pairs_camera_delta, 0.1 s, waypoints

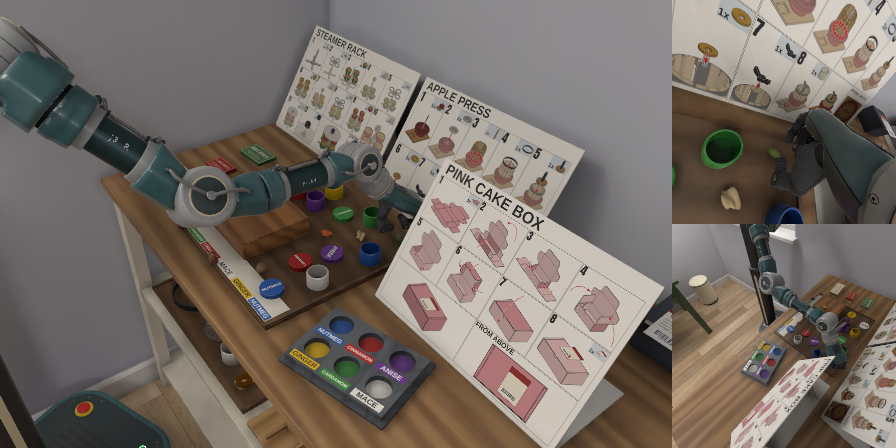R 137 15 1271, -1 81 59, 97 -14 21, 13, tips 17 26 106, 17 66 108, 6 43 75, -10 40 66, -21 39 60. Base. Camera 812, 1 -80 -60

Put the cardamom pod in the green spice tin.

position x=+0 y=+27 z=+21 rotation rx=-0.1 ry=+0.9 rz=+0.6 grip=+1 thumb thumb_x=+0 thumb_y=+1 thumb_z=+0 index index_x=+0 index_y=+0 index_z=+0 middle middle_x=+0 middle_y=+0 middle_z=+0 ring ring_x=+0 ring_y=+0 ring_z=-1 little little_x=+0 little_y=+0 little_z=+0 | base forward=-1 left=+0 turn_left=+0.0
